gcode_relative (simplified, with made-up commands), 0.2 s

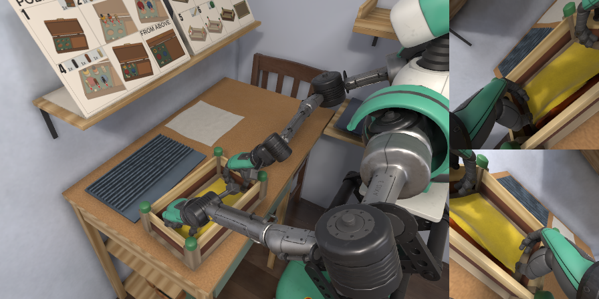R 395 235 868, 3 0 -100, 100 7 3, 26, tips 15 26 125, 23 67 125, 7 67 125, -10 41 64, -21 39 60. L 416 450 871, 2 1 -100, -97 23 -2, 26, tips 15 -26 124, 23 -67 125, 6 -67 125, -10 -41 65, -21 -39 59. Base. Camera 35 800 1585, 44 -62 -65, -81 -58 0

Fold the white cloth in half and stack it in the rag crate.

T1 G91 G1 X0.0 Y0.0 Z0.0 A0.0 B0.0 C0.0 S26.5
T1 M100 (ring) 0.0 -1.0 1.0
T2 G91 G1 X0.0 Y0.0 Z0.0 A0.0 B0.0 C0.0 S25.5
